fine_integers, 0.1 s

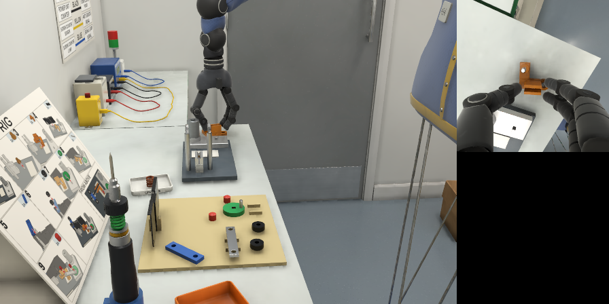R 662 -425 44, -1 0 -100, -93 -38 0, 42, tips 0 -33 177, 15 31 178, -15 31 178. Camera 622 989 520, 0 -93 -38, -100 0 -1
66245,-42517,4391,26062,-17496,-68,4180,0,-3305,17662,1517,3123,17826,-1517,3127,17819

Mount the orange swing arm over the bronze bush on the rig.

66162,-42503,4021,26087,-17508,-16,4176,0,-3261,17669,1517,3043,17753,-1517,3120,17825
